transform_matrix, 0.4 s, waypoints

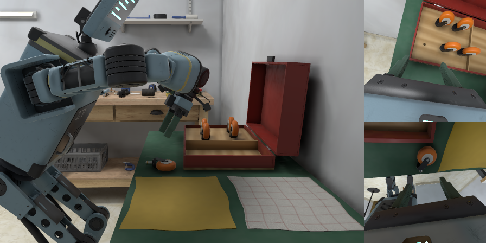R 435 -215 926, -47 -14 -87, 24 -97 2, 72. L 488 189 973, 57 -2 -82, -2 -100 1, 79. Base. Camera 471 -1185 1150, 2 98 -19, 100 -2 0
right matrix: 0.847 0.241 -0.474 0.435 0.199 -0.970 -0.138 -0.215 -0.493 0.022 -0.870 0.926; gripper: 0.072
left matrix: 0.820 -0.019 0.573 0.488 -0.012 -1.000 -0.016 0.189 0.573 0.006 -0.820 0.973; gripper: 0.079
base: 0.000 0.000 0.000

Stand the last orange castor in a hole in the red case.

right matrix: 0.803 0.274 -0.530 0.446 0.222 -0.962 -0.160 -0.232 -0.553 0.011 -0.833 0.876
left matrix: 0.980 -0.008 0.199 0.402 -0.008 -1.000 -0.002 0.302 0.199 0.001 -0.980 0.995
